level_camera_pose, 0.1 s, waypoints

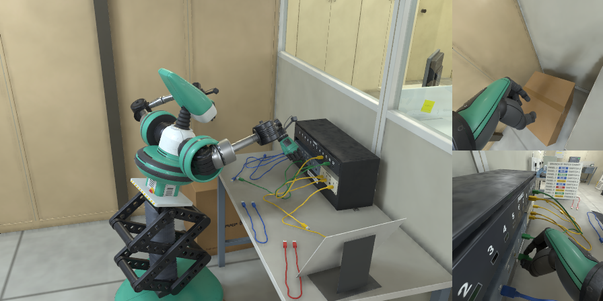R 383 911 1920, 56 82 7, 16 -3 -99, 2, tips 15 34 124, 16 57 126, 7 45 63, -10 43 56, -22 42 51. L -74 814 2273, 21 98 -6, -27 0 -96, 14, tips 15 -27 124, 15 -68 126, 6 -43 74, -10 -40 66, -21 -39 59. Base. Camera 1776, 0 41 91, 100 0 0
R596728730556582507516497401002t500500500i500500500m500500500r500500500l500500500 L481704818521598494473500404014t500500500i500500500m500500500r500500500l500500500 B500500500

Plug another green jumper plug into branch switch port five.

R597728730556582507516497401000t504524491i505477490l501499501 L481704818521597494473500404013
